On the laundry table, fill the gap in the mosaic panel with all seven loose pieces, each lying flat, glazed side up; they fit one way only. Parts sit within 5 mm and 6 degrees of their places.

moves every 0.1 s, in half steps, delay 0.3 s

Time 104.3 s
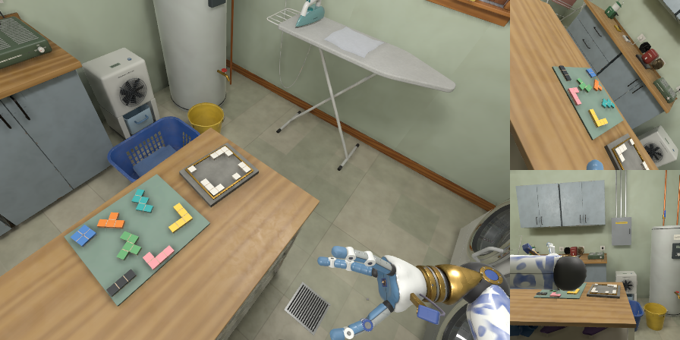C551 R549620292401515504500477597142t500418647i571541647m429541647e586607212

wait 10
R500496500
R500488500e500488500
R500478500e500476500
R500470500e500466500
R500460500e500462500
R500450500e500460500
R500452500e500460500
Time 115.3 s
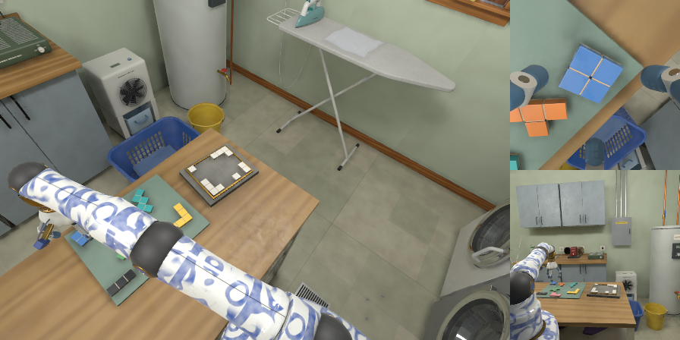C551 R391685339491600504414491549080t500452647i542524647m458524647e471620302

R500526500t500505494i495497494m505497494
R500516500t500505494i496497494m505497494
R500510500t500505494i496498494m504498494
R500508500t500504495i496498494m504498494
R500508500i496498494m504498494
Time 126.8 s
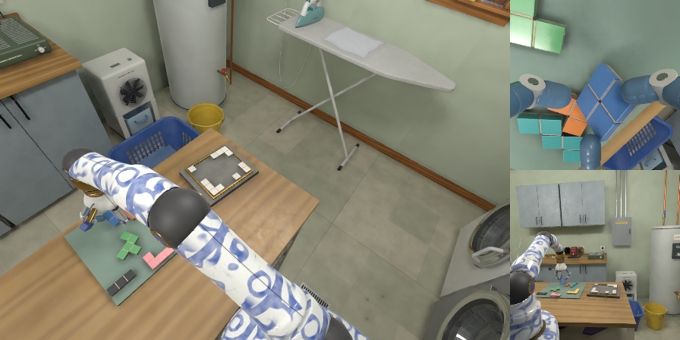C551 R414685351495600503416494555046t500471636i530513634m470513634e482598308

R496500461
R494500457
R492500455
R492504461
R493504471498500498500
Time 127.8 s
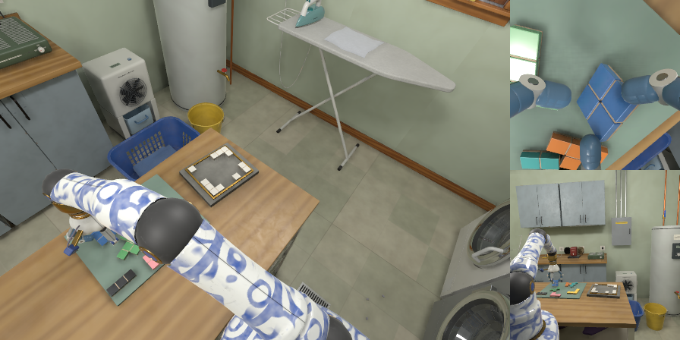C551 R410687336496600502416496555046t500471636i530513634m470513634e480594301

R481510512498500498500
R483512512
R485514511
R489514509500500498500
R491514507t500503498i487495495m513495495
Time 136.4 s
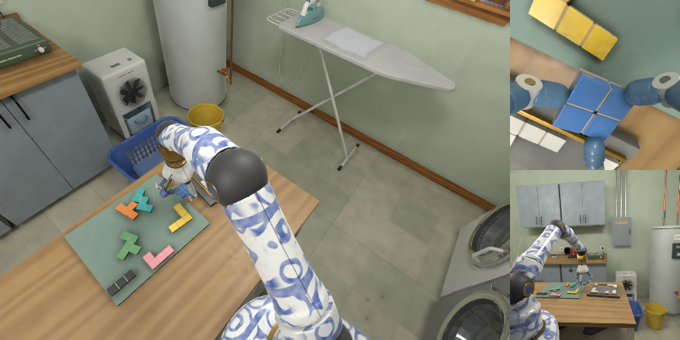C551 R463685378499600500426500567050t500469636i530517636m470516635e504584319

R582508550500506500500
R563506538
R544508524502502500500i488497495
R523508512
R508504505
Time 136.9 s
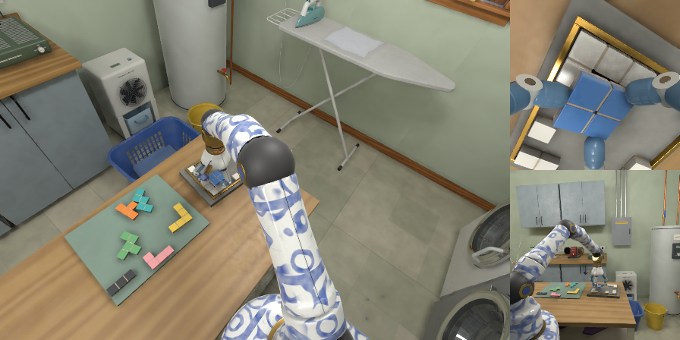C551 R488687393500600499430500572050t500469636i530517636m470517635e516585327

Rm512497496
hold
hold
R502502500504500502500
R506506499509500511500
R508506499513500515500
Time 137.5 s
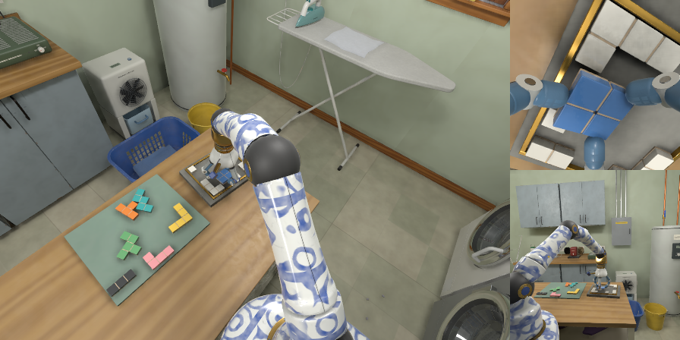C551 R492688395500600500430500572050t500469636i530517636m470517635e518586329

R508506499513500515500
R506510499511500513500
R504508500507498509500
R502506500
R500504500
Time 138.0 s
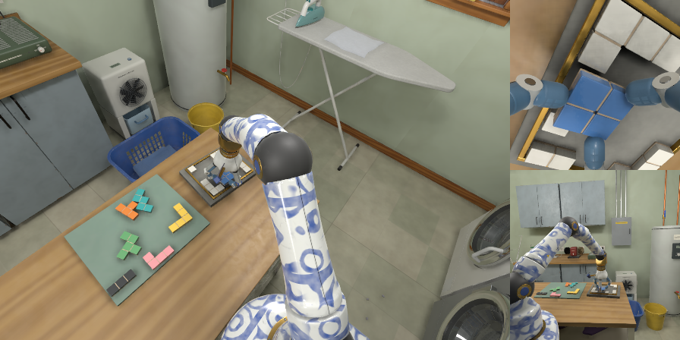C551 R493690395490599508431488571050t500469636i530517636m470517636e523582328

R502504498
R502502498
hold
hold
R500500500i492498497m508498497
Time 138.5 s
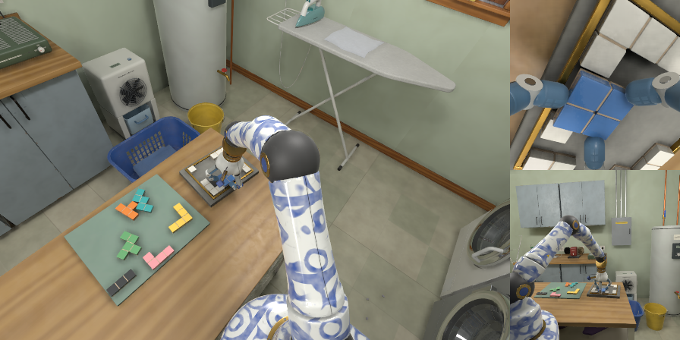C551 R494692395487598511431483570050t500469636i530517636m470517636e525581328

Rt500501500i498500500m502500500
R500498500t500499501i501500501m499500501
Ri502501502m498501502
Rt500497503i502501503m498501503
Rt500495504i503502504m497502504
Ri502501502
Rt500495502
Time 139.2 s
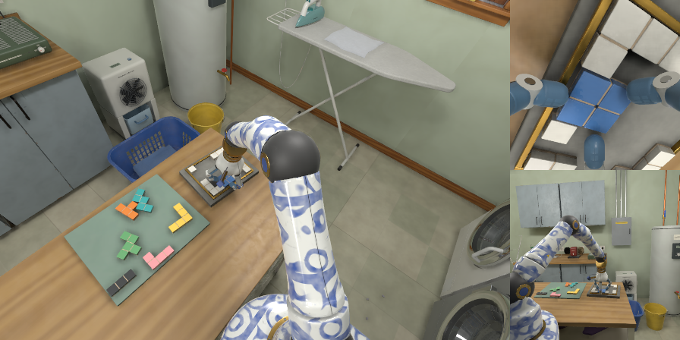C551 R494692395487598511431483570052t500469636i531518637m469517637e525581328

Rt500494501
hold
Rt500494501
R500496498
R498490498500502500500
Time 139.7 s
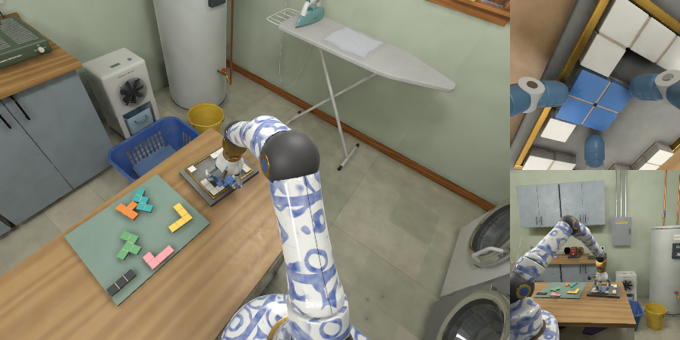C551 R494692396487599511431483570056t500469637i533519640m466519640e525581328

R488486495t500497501
R475482490498504498500t500499502
R453482484498508496500t500499502
R434484476496512496500
R419488468496516496500
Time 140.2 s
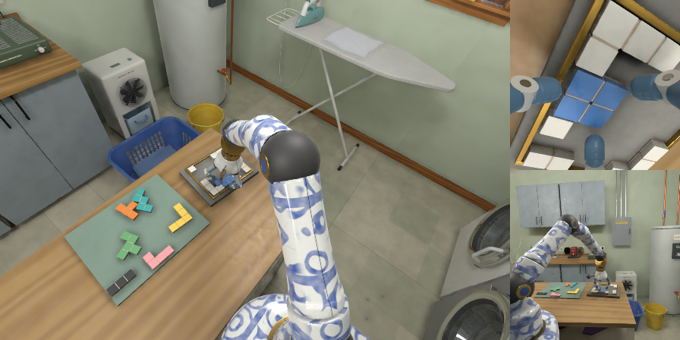C551 R492689394487599511432483571060t500463639i533519640m466519640e525580327

R407494465494516495500
R403498463495516493500
R403500463495518493500
R401500463494518495500
R401500465494516495500
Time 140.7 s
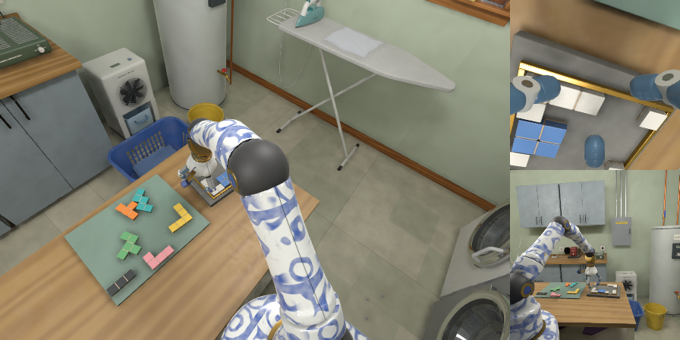C551 R471686386492599508441489580061t500462640i533519640m466519640e512581321

R401502463494516495500
R405506463494516497500
R413508468496516498500
R422510473496514498500
R440512478496510500500
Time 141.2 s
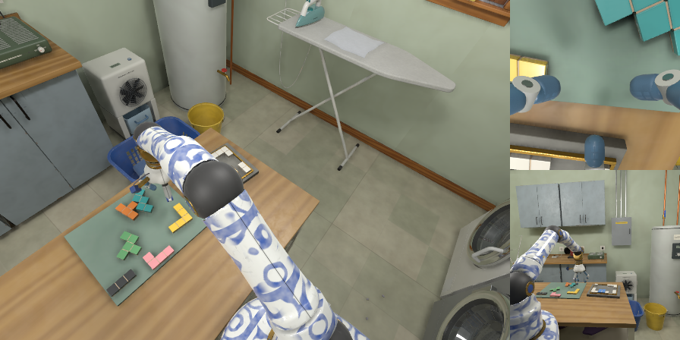C551 R441687374499600503457497590060t500462640i533519640m466519640e492594317

R461510484498506500500
R483508492
R492506497
R498502500500500502500
hold
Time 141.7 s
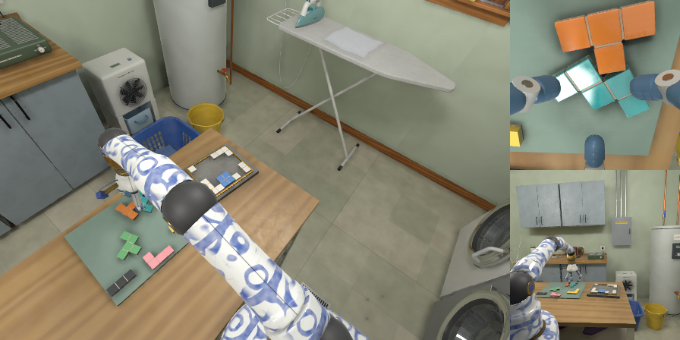C551 R427689369501600500464500593060t500462640i533519640m466519640e484604316

hold
hold
R502500500t500496504i503502505m497502504
R504500500500498500500t500492506i507505507m493504506
R502506500t500492505
R502512498500498500500
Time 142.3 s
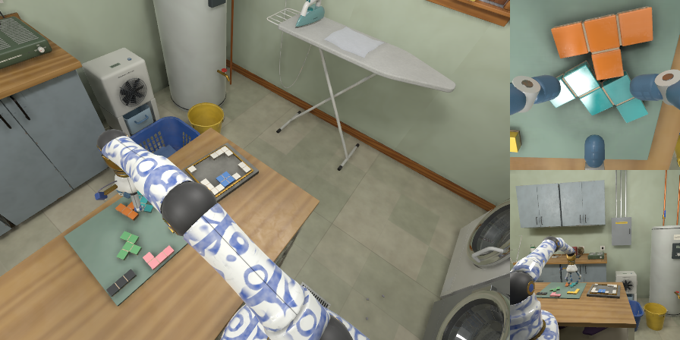C551 R427690369500600500464500593061t500462641i533519640m466519641e484605316

R502514498m499501501
R500512500
R502510502
R506506503
R511502507
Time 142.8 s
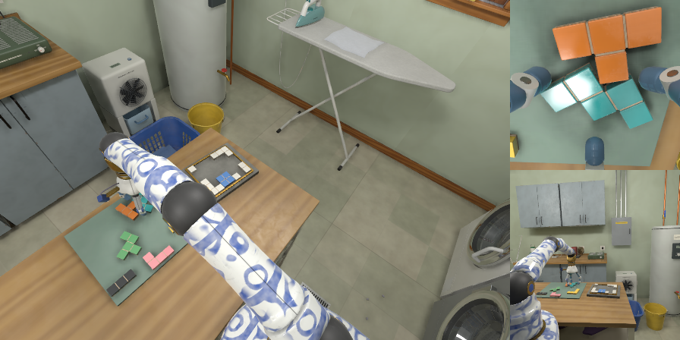C551 R427692369500600500463500593078t500453646i541524647m459523646e484605316

R517500510
R523498514
R525498514i500499500
R525500514
R523500512
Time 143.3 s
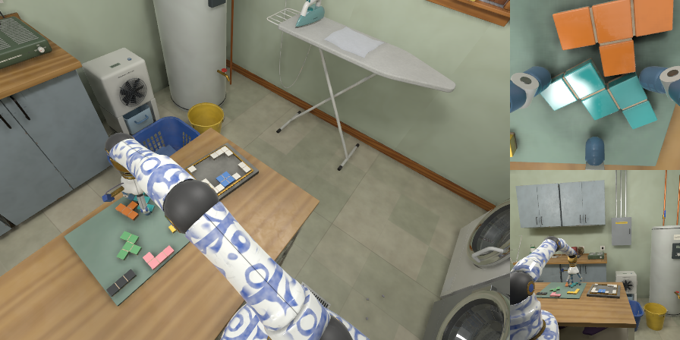C551 R430694370500600500463500593078t500453646i541524647m459523647e485605317

R517500510
R511500507
R506496505i499500499
R502490502
R500484500
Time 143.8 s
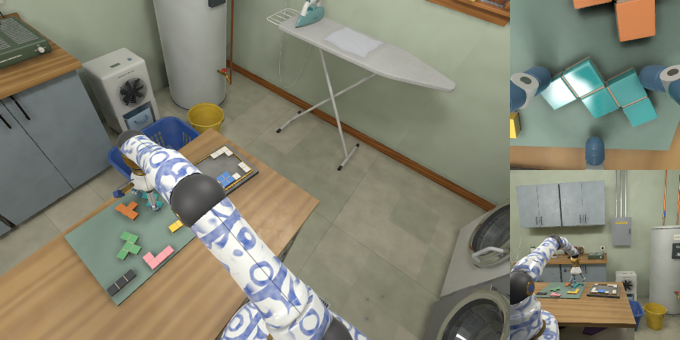C551 R436693374500600500463500593078t500453646i541523647m459523647e488602318

R498480498500502500500
R493480493500510500500
R485482489500520500500i500500501
R474486481500534498500
R464492475500546498500
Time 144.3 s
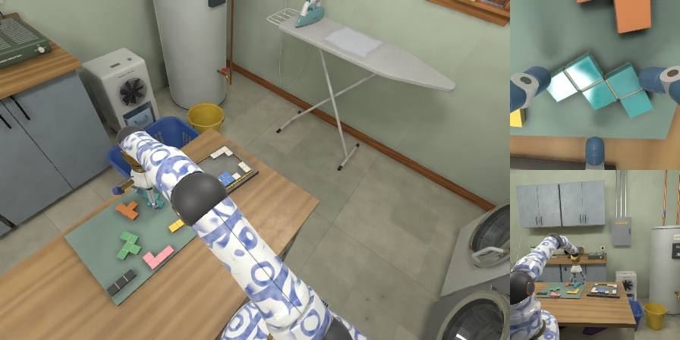C551 R436690374500600500465500594078t500453646i540523646m459523647e489601318

R457498470500556500500
R453502467500564500500
R455504468502562500500
R461506470502556498500
R468504477500542500500
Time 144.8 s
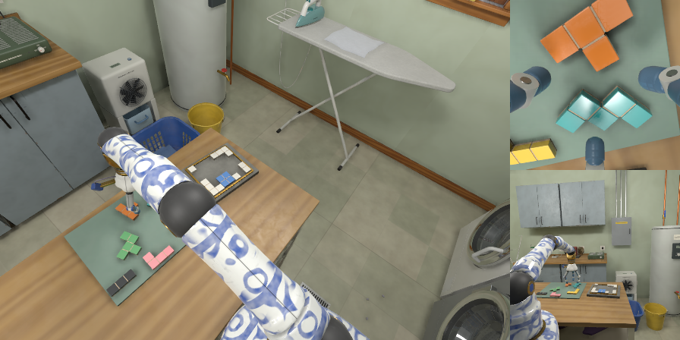C551 R427687367500600500506500600078t500453646i541523647m459524647e484603314

R477506484500528500500
R489504493500516500500
hold
R500502500500502502500
R500500500
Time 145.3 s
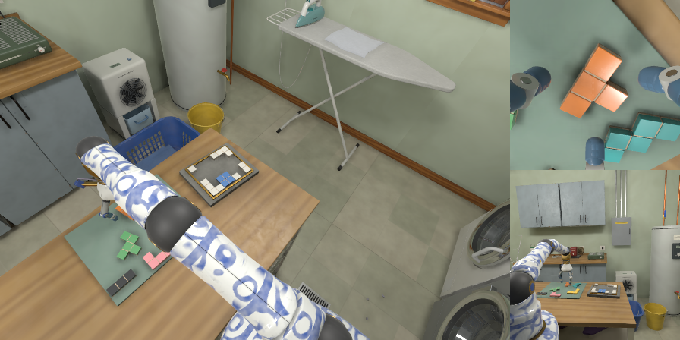C551 R418689361501600500546500589078t500453646i540523647m459524647e478609310

hold
hold
R500502500t500503500i497499499m502499500
R500504500t500505498i496498497m504497498
R500506500t500505497i496498496
R502510502500498500500t500505495i495497494m504497496
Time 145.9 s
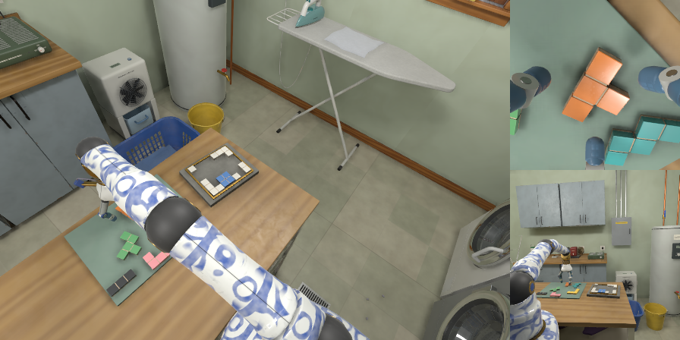C551 R417689361500600500547500588078t500453646i540523647m459524647e478609310

R502512502t500505494i496497494m505498494
R500512500t500505494i496497494m504498494
R500512500t500505494i496498494m504498494
R500512500500498500500i496498494m504498494
R500514500i496498496m504498494
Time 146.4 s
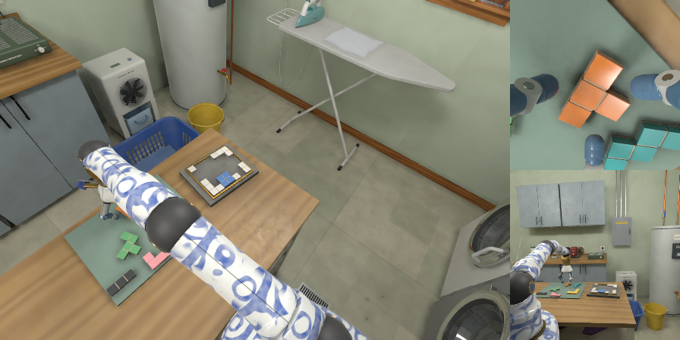C551 R418692361500600500546500589060t500462640i533519640m467519641e478610310

R500514500t500501499i496498498m504498496
R500510500t500502498i496498499m504498498
R500506500t500503497m504498499
R500504500t500504498i495497500m504497500
Rt500504499m504497500
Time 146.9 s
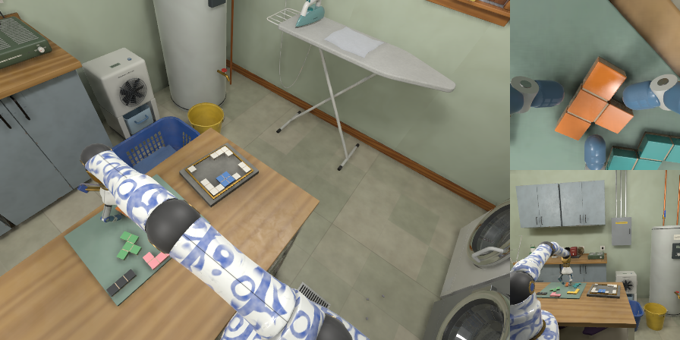C551 R417696361500600500546500589048t500466635i527516633m473516633e477612310

Rt500503500i496497500m504497500
Rt500502500i495497500m504498500
R500500500t500505500i495497500m504498500
Rt500505500i495497500m504498500
Rt500505500i495497500m504498500
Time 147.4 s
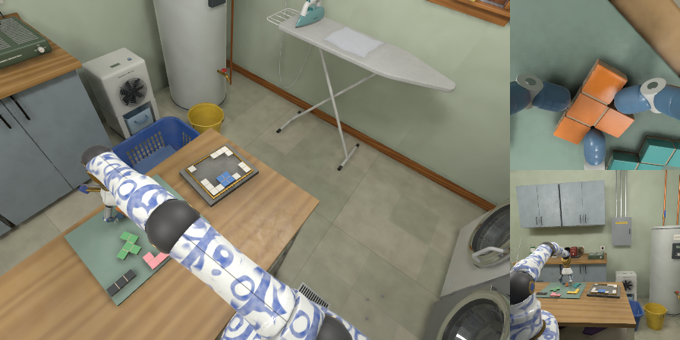C551 R417696361500600500546500589036t500471633i521512633m478512633e477613311

Rt500500499i499499499m501499499
Rt500502498i495497496m504497497
Rt500504497i492496494m508496495
Rt500506497i491495494m509495494
hold
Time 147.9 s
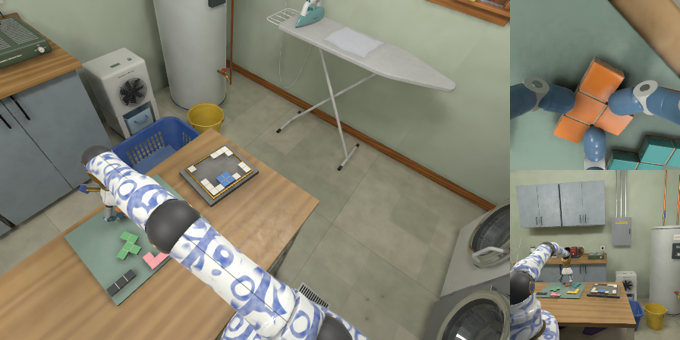C551 R417696361500600500546500589029t500475633i517510634m481511633e477613311

hold
R500498500
R500492500
R502484500
R504474500500498500500
R506466503500494500500
R515464509500482500500
R528466519500470500500
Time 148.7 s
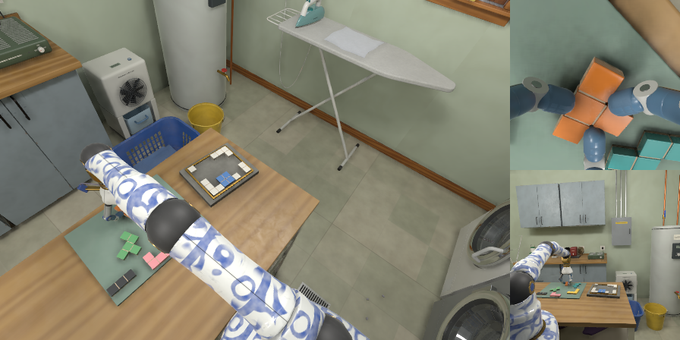C551 R418693361500600500545500589029t500475632i517510633m481511633e478611310

R546476528500454500500
R559486534498438500500
R565492538498430500500
R569496541500426500500
R571498541500424500500
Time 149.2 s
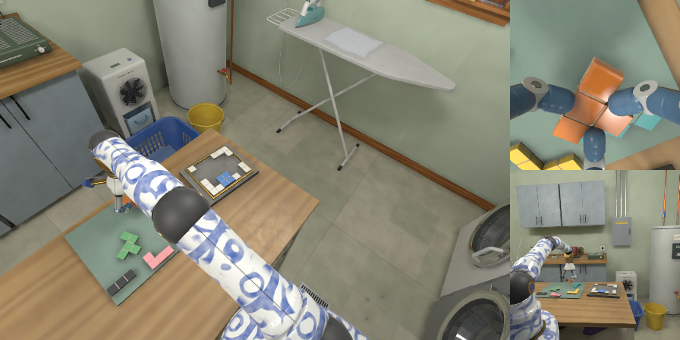C551 R426686366500600500517500599029t500475632i517510633m481511633e482604312

R571498541498424502500
R570500543498424500500
R570500543500424500500
R569500541500424500500
R571498541498424500500
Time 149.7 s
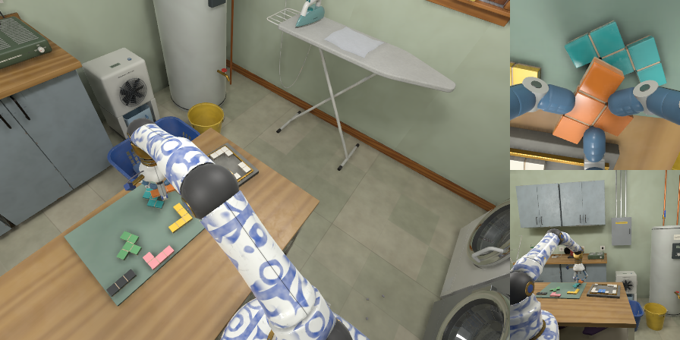C551 R445686378500600500448500585029t500475632i517510633m481511633e493595319

R570498543498424502500
R570498543498426502500t500505498m510496494
R571498541500426500500
R571500541500424500500
R571502541500424500500
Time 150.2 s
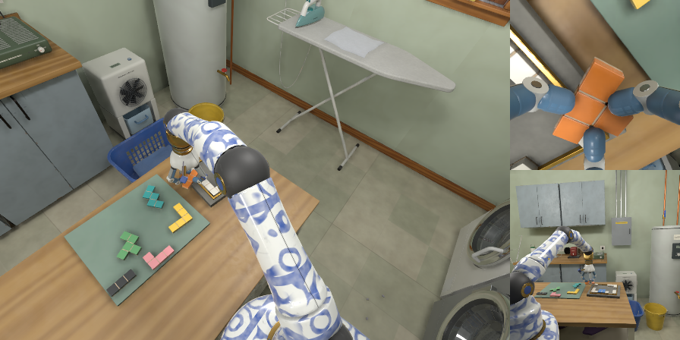C551 R464686390500600500404500528029t500475632i517510633m481511633e506592327

R568504543500426500500
R565504538500430502500
R559506534500436502500
R544508526500452500500
R528510519500468500500
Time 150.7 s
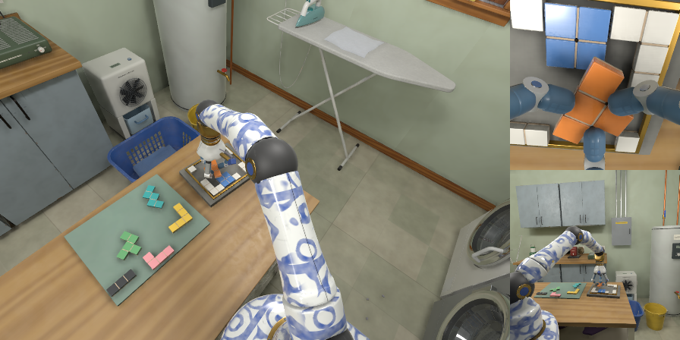C551 R483686401500600500409500458029t500475632i517510633m481511633e519593335

R515506509502482500500
R508502503502492500500
R502500500i490496494
hold
hold
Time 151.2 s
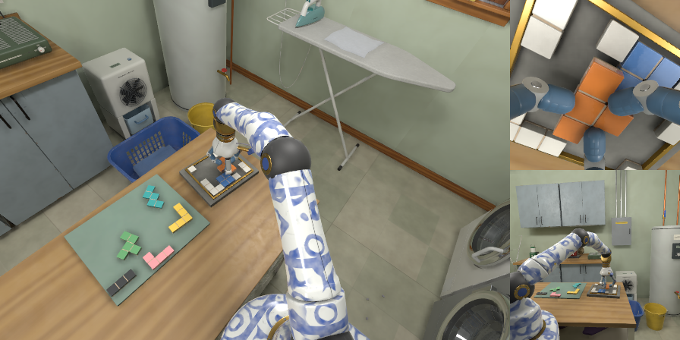C551 R493688407500600500429500430029t500475632i517510633m481511633e527596339

hold
R498502500
R498506500504504500500
R498508500506506499500
R498508500506506499500
R500510500
R502508500
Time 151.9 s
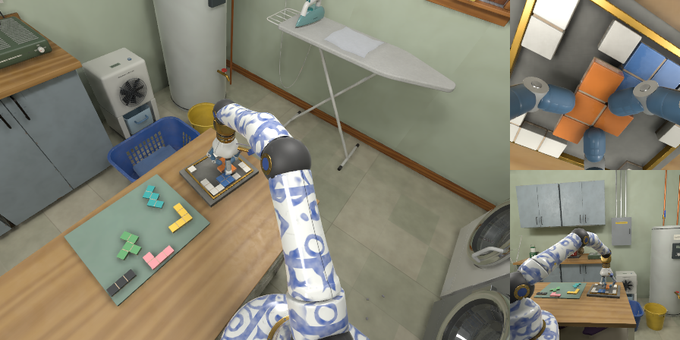C551 R492689407500600501428501430029t500475632i517510633m481511633e527596339

R502506500
R502504500
R502502498
hold
hold
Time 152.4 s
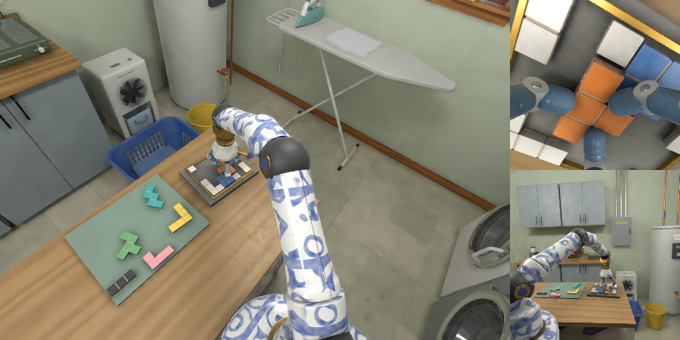C551 R492692407501600504427503432029t500475632i517510633m481511633e526596339

hold
Rt500502499i495498497m505498497
R500498500t500500499i499500500m501500500
R500496500t500499500i501501500m499501500
R500494500t500498500i502501500m498501500
R500492500t500497500i503501500m497501500
R498490498500498500500t500494500i508505500m494504500
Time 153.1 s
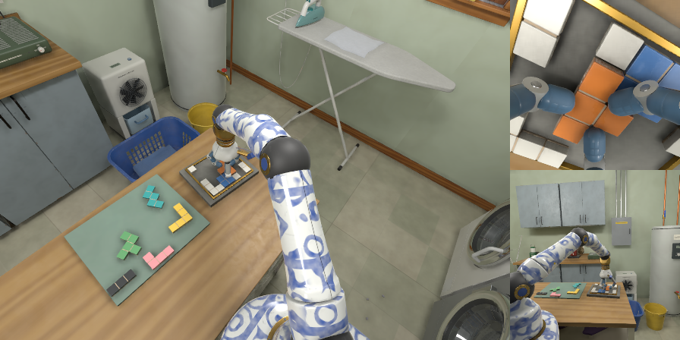C551 R493692407501600504427503432029t500474632i517510633m481511633e526596339

R495486489500496500500i508505500m494504500
R488482479500494500500t500498500
R473480461500488500500
R461482442500482500500
R451486423498476500500i500500499
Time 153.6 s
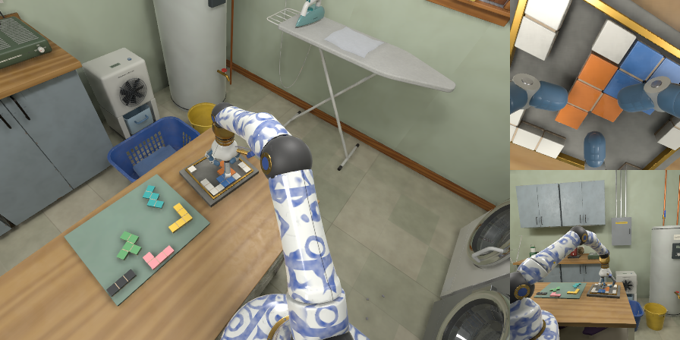C551 R492689405501600504428503431043t500469632i525514633m475514633e526594338

R444492414498472500500
R440496410498470500500
R440498408496470500500
R440498406496470500500
R440500408498470500500
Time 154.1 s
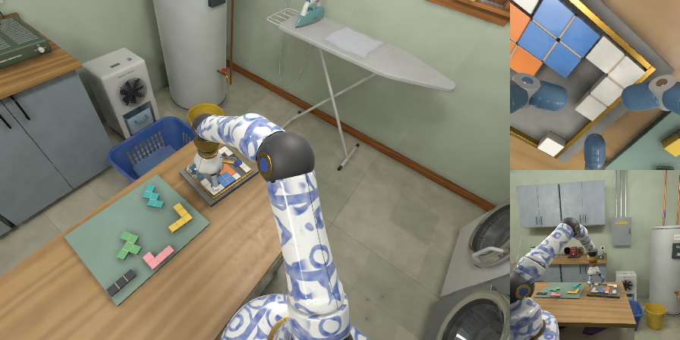C551 R479686386500600504444504417045t500469632i526515632m473515633e524583329

R442500408498472500500
R440500408498472500500
R440500408498470500500
R440500408498470500500
R440500408498472500500
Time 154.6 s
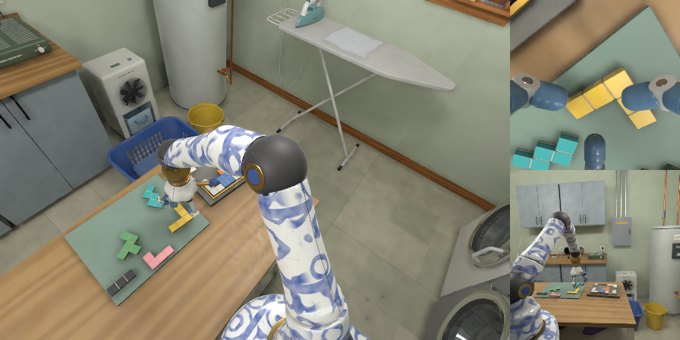C551 R461686357499600503473503404045t500469632i526515632m473515633e516575318

R440498408498472498500
R440498408498470498500
R440500410498470500500
R440504410498470500500
R440510410498470500500
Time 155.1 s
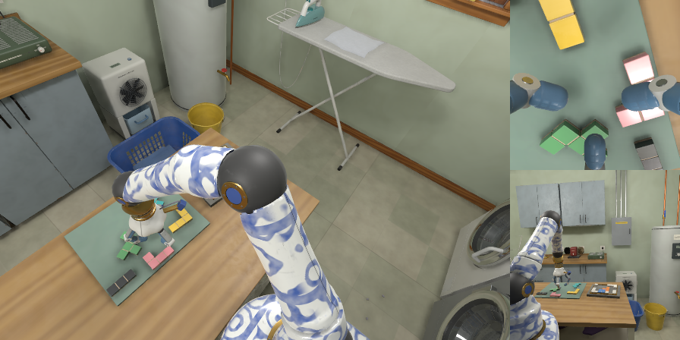C551 R444686331500600502501502400045t500469632i526515632m473515633e507575310

R444516414498472500500
R451520423498476500500
R461520442498482500500
R474520459500488500500
R486516479500494502500
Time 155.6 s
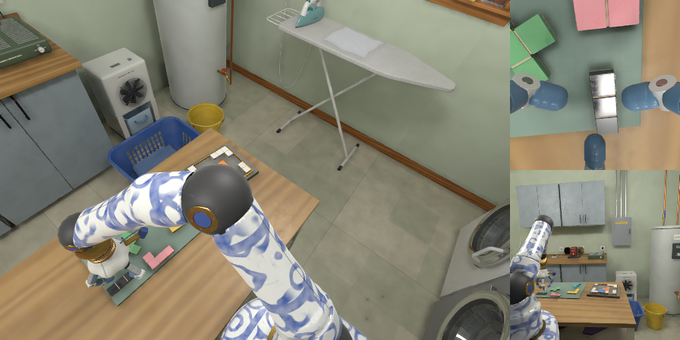C551 R430688309501600501526500403045t500469632i526515632m473515633e498578306

R495512491
hold
R500502500500498500500
hold
hold
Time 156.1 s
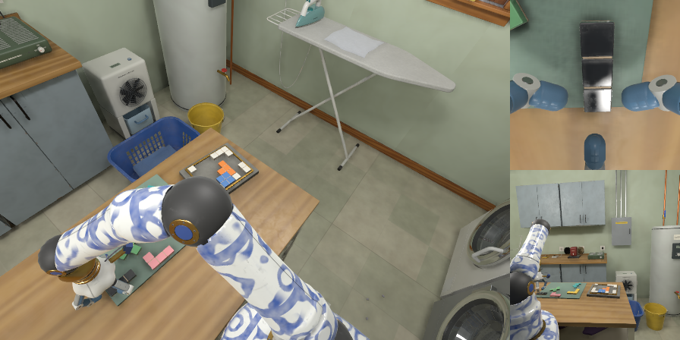C551 R425693301500600500533500406045t500469632i526515632m473515633e491583303

R502502500t500501500i498499500m503498499
R504508498500498500500t500503500i496498500m505497499
R502512498
R502514498500498500500t500503500i496498500m504498500
R502514500t500505500i496498500m504498500
R500510500i496498500m504498500
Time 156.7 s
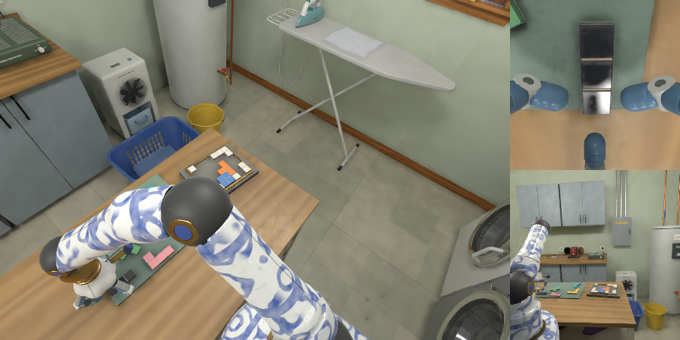C551 R425694301501600500535500406040t500471632i524514632m476514632e490583303

R500506500t500504500i496498500m504498500
Rt500503500i496497500m504498500
Rt500503500i496497500m504498500
Rt500503500i496497500m504498500
Rt500499500i501500500m504498500
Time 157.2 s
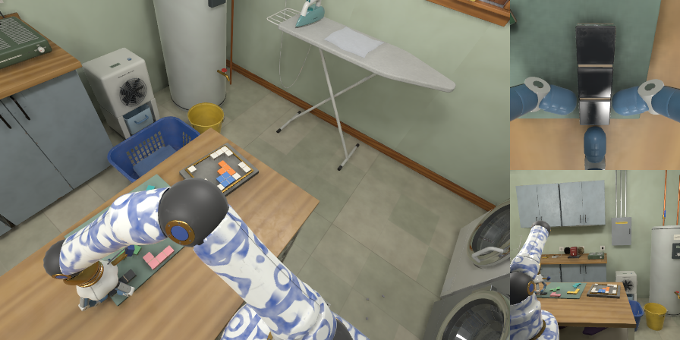C551 R425697301501600500536500407029t500476632i519511632m481511632e490584304

Rt500501499i498498498m501499499
Rt500503498i495497496m503498497
Ri495497497
hold
R500498500
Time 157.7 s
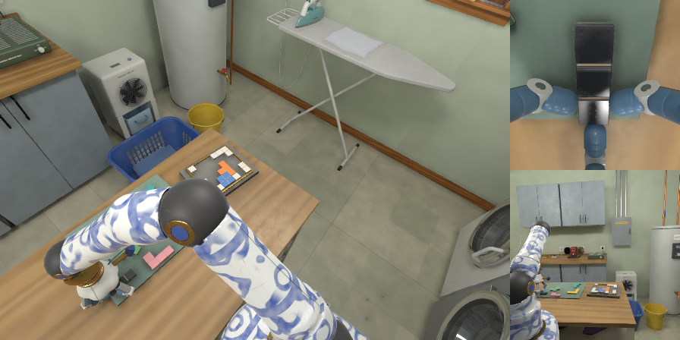C551 R425697301501600500536500407024t500477632i518510633m485509632e490584304

R500492500m501499500
R500484502
R502474504
R505466507500502500500
R514464519500510500500
R527466539500518500500
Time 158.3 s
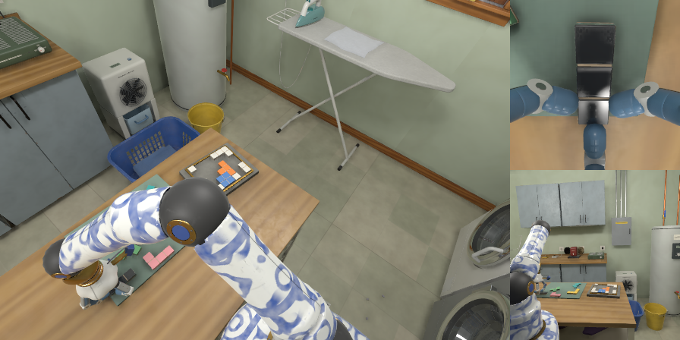C551 R425695301500600500536500407023t500478633i516511632m485508631e491583303

R541476560500526500500i497495498m502500499
R551486575500532500500
R556494586500536500500
R562498592500540498500t500504498i496495497
R562498594500540498500m501499500
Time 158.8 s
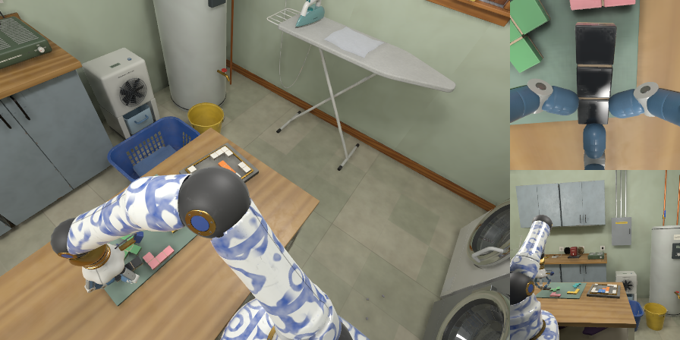C551 R432687312500600500520500402023t500477633i517511633m486508631e500576306

R562500592500540500500
R564500592500540500500t500504497
R562498592500540498500
R562498594500540498500i495495496
R562500592500540500500t500505497i495494496
